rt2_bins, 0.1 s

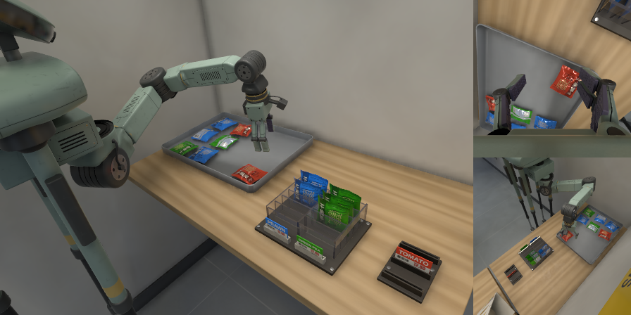R 680 -180 963, 17 0 -99, -91 -39 -15, 92. Base. Camera 41 -764 1438, 55 65 -53, 70 -70 -12

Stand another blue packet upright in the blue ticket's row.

0 133 138 128 125 136 156 59 128 128 128
